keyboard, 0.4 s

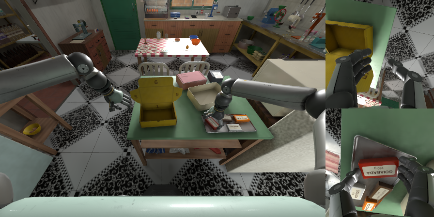R 346 628 426, 11 99 5, -45 1 89, 91, tips 0 -56 145, 23 53 147, 0 52 146, -23 53 147. L -231 485 435, 19 96 20, -97 21 -8, 40, tips 0 30 145, 23 -28 147, 0 -28 147, -23 -27 147. Base. Head 0 49. Camera 660, 0 75 66, 100 0 0

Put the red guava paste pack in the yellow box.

R> a1 r10 q1 x17 thumb 0 6 -1 index 0 -6 0 middle 0 -4 0 ring 0 -6 0
